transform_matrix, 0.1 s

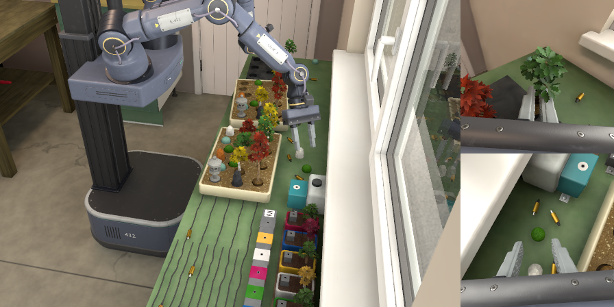R 680 -256 81, 25 -43 -86, -86 -51 0, 43. L 557 392 86, 68 58 -44, 67 -74 7, 6. Base. Camera 676 -1444 917, -16 78 -60, 98 20 1
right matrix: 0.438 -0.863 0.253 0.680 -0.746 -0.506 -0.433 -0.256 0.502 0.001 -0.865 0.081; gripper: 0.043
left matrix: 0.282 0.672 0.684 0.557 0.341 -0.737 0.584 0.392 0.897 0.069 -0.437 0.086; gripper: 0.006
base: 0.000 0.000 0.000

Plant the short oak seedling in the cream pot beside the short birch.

right matrix: 0.438 -0.862 0.254 0.680 -0.746 -0.506 -0.433 -0.257 0.502 0.000 -0.865 0.081
left matrix: 0.334 0.551 0.764 0.553 0.294 -0.832 0.471 0.374 0.895 0.067 -0.440 0.131; gripper: 0.005
